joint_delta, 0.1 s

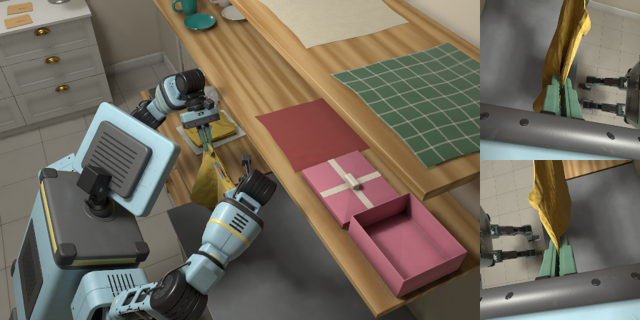R joints 0 143 53 80 -18 84 125, 486 -174 454, 0 57 -82, 100 -1 0, 3. L joints 135 22 -50 78 113 -104 -19, 488 62 455, -1 -58 -81, -100 2 0, 5. Torso joints 365. Base. Camera 157 -948 1449, 28 65 -71, 91 -42 -2

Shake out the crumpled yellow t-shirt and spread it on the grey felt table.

R500500500500500501499498 L501504502500502494498502
